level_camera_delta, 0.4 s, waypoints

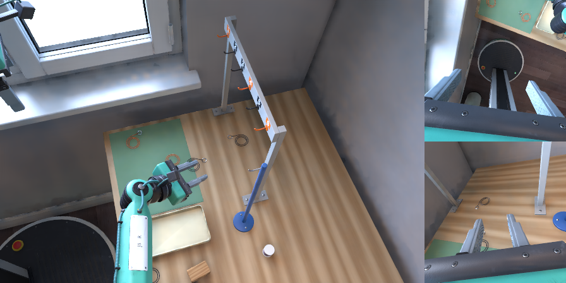R -11 942 421, 72 43 55, 56 10 -82, 40. L -387 590 453, 0 100 0, 42 0 -91, 110. Camera 1881, 3 88 48, 100 -3 0

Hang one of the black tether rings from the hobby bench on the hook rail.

R503575587480518510500 L500500501500500500500
